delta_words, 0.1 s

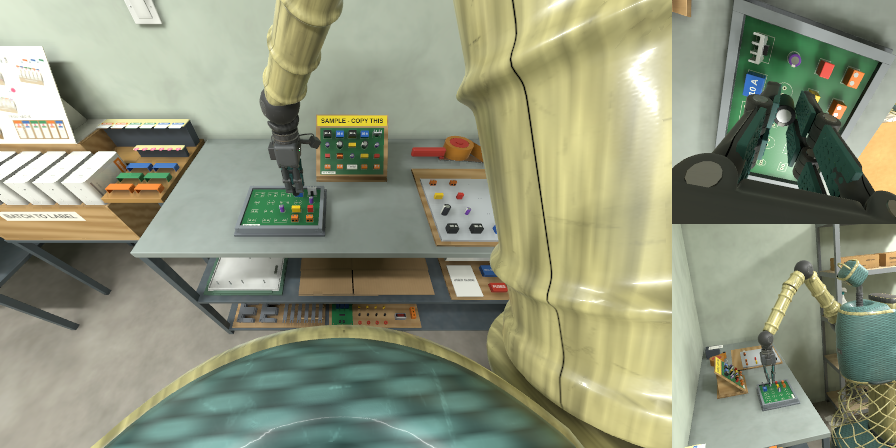R -123 452 544, 1 100 0, 0 0 -100, 18. Base. Camera 553, 0 76 65, 100 0 0

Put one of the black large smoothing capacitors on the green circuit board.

R down 6 close 18 B500500500
